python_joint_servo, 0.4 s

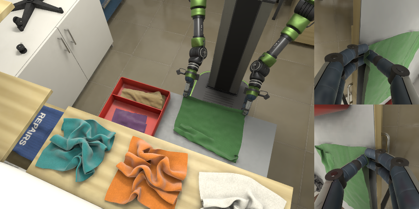R joints -21 -24 79 -131 -27 -40, 399 -169 27, 57 0 -82, -82 0 -57, 0, tips 0 -5 146, 12 5 147, -12 5 147. L joints -26 -23 78 -123 -31 -45, 397 158 25, 57 1 -82, 82 0 57, 0, tips 0 6 146, 12 -5 147, -12 -5 148. Torso joints 814. Base. Camera 1068 25 1183, -42 -25 -88, -38 92 -8
right.servo_j([-0.365, -0.413, 1.375, -2.290, -0.471, -0.695])
right.gripper.move(0.000)
right.move_thumb(0.000, -0.005, 0.146)
right.move_index(0.012, 0.005, 0.147)
right.move_middle(-0.012, 0.005, 0.147)
left.servo_j([-0.453, -0.402, 1.361, -2.154, -0.537, -0.791])
left.gripper.move(0.000)
left.move_thumb(0.000, 0.006, 0.146)
left.move_index(0.012, -0.005, 0.147)
left.move_middle(-0.012, -0.005, 0.148)
torso.move(0.814)
base.move(0.000, 0.000, 0.000)

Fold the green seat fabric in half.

right.servo_j([-0.357, -0.413, 1.389, -2.243, -0.438, -0.745])
right.move_thumb(0.000, 0.009, 0.140)
right.move_index(0.012, -0.006, 0.143)
right.move_middle(-0.012, -0.007, 0.142)
left.servo_j([-0.435, -0.401, 1.375, -2.124, -0.499, -0.827])
left.move_thumb(0.000, -0.007, 0.140)
left.move_index(0.012, 0.005, 0.144)
left.move_middle(-0.012, 0.006, 0.143)
